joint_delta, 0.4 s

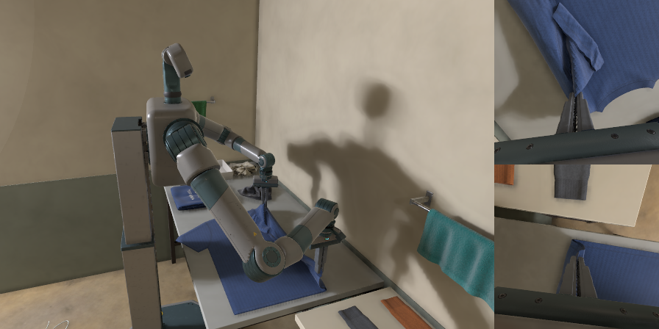R joints 28 42 -34 102 -130 101 -60, 544 -343 85, 0 0 -100, -100 -7 0, 3. L joints 55 43 -83 107 61 -82 -41, 517 222 70, 0 0 -100, -96 28 0, 3. Torso joints 849. Base. Camera -20 -1238 900, 27 89 -36, 96 -28 2

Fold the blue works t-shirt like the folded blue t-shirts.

R546489480457508500489501 L519489505419528518407503
